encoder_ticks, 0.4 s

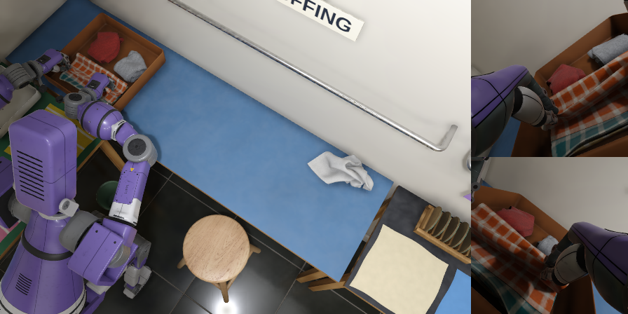R joints 130 -12 -91 77 35 -80 87, 596 236 841, 34 9 -94, 93 14 35, 0, tips 15 39 125, 22 50 126, 6 49 126, -12 47 122. L joints 111 87 -70 108 62 -40 32, 593 417 848, 35 3 -93, -94 2 -35, 0, tips 13 -39 126, 21 -50 125, 7 -50 126, -13 -46 122. Torso joints 217. Base. Camera 156 -570 2126, 31 16 -93, 49 -87 1
3530,1907,1011,2925,2442,1135,3041,0,15,39,125,22,50,126,6,49,126,-12,47,122,3312,3043,1253,3280,2749,1589,2411,0,13,-39,126,21,-50,125,7,-50,126,-13,-46,122,217,0,0,2048

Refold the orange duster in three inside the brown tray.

3519,1903,1012,2922,2458,1132,3025,0,20,77,104,18,27,114,5,36,119,-12,47,122,3300,3049,1248,3279,2774,1586,2400,0,20,-80,103,19,-26,114,5,-38,119,-13,-46,122,217,0,0,2048
